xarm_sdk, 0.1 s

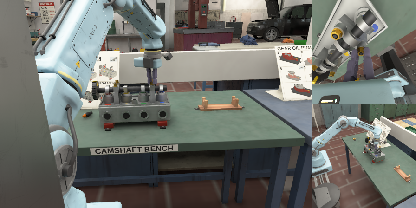R 660 -198 177, 0 0 -100, -55 -83 0, 12. Base. Camera -208 -170 395, 94 -4 -34, -5 -100 -2
arm.set_servo_cartesian([659.6, -198.3, 176.6, 180.0, 0.1, -33.4])
arm.set_gripper_position(137)
base.move(0.0, 0.0, 0.0)

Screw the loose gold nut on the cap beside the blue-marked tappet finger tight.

arm.set_servo_cartesian([659.8, -197.3, 176.6, 180.0, 0.0, -35.1])
arm.set_gripper_position(80)
base.move(0.0, 0.1, 0.0)
